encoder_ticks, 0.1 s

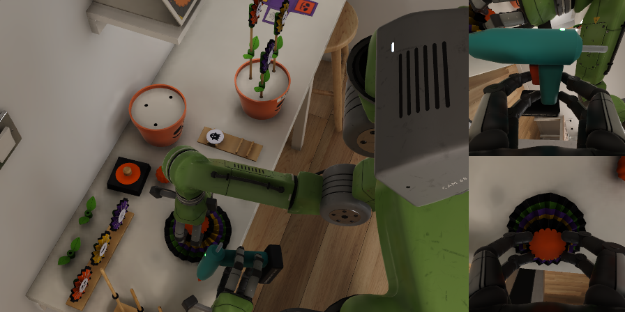R joints -3 -33 58 76 45 -127 139, 400 -184 39, 0 -1 -100, -3 -100 1, 40, tips 19 -27 132, 18 28 131, -18 30 131, -18 -29 131. L joints -6 -50 49 84 114 -104 100, 267 -71 153, -5 -99 -16, -29 -14 95, 40, tips 18 27 146, 18 -29 146, -18 -17 147, -18 26 146. Torso joints 737. Base. Camera 187 379 1301, 11 -51 -85, -98 -20 -1
2017,1674,2711,2912,2554,607,3630,40,19,-27,132,18,28,131,-18,30,131,-18,-29,131,1981,1479,2600,3008,3346,862,3183,40,18,27,146,18,-29,146,-18,-17,147,-18,26,146,737,0,0,2048

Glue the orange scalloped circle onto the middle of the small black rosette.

2016,1673,2711,2914,2554,608,3629,25,19,-24,131,18,24,130,-18,26,130,-18,-25,130,1982,1478,2600,3008,3347,861,3184,25,18,22,145,17,-22,145,-19,-5,142,-19,18,144,737,0,0,2048
